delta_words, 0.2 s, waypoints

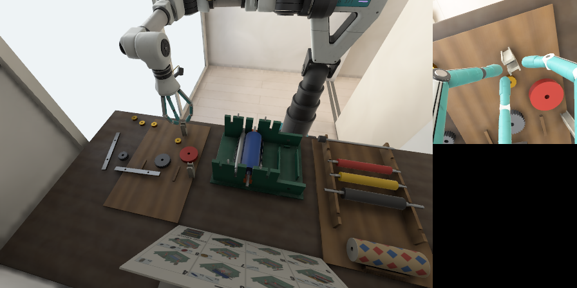R -172 550 578, 6 100 0, 51 -3 -86, 24, tips 0 -11 199, 29 17 200, -9 6 200. Base. Camera 644, -3 77 63, 100 4 0

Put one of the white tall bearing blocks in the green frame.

R down 19 near 1 open 1t500500500i500500500m500500500 B500500500
